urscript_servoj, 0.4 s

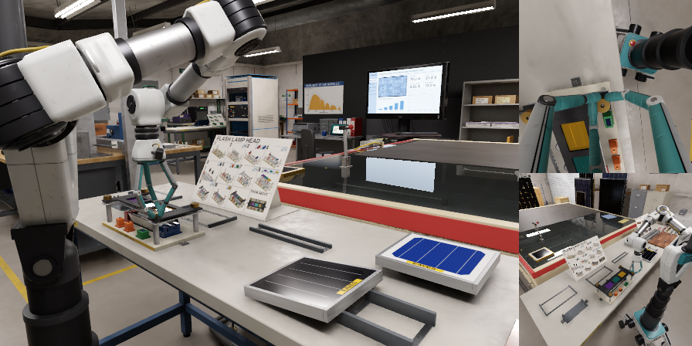R joints 116 -8 -105 112 -73 66 127, 218 160 99, 1 -1 -100, -97 24 -1, 18, tips 0 -15 198, 9 0 196, -10 -19 191. Torso joints 378. Base. Camera 181 -804 374, 33 93 -18, 94 -34 -2
servoj([2.0168, -0.1479, -1.8372, 1.9519, -1.2744, 1.1497, 2.2230])
rq_move(229)
set_thumb([0.000, -0.015, 0.198])
set_index([0.009, 0.000, 0.196])
set_middle([-0.010, -0.019, 0.191])
set_torso([0.378])
set_base([0.000, 0.000, 0.0000])

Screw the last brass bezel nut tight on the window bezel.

servoj([2.0135, -0.1448, -1.8327, 1.9528, -1.2796, 1.1403, 2.2126])
rq_move(190)
set_thumb([0.000, -0.033, 0.199])
set_index([0.027, 0.017, 0.199])
set_middle([-0.025, 0.011, 0.199])
set_base([0.000, 0.000, 0.0002])
